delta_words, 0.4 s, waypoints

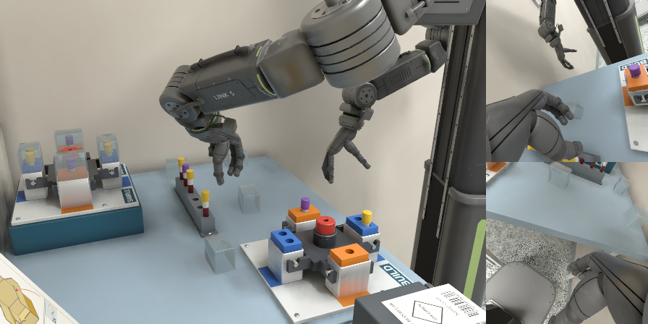R 271 449 1083, 38 90 -22, -92 39 0, 81, tips 13 -10 103, 18 89 104, 3 90 105, -11 90 102, -24 88 86. L -31 335 797, 1 100 1, -49 1 -87, 32, tips 12 -17 105, 20 -61 105, 6 -61 105, -8 -34 55, -18 -33 50. Base. Camera 1287, 0 36 93, 100 0 0

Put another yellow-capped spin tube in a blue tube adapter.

R right 1 tipaway 0t500500500 L left 46 down 18 away 19 tipnear 1 ccw 5 tipleft 1 close 1t500500500i500500500m499501500r500500500l500500499 B500500500
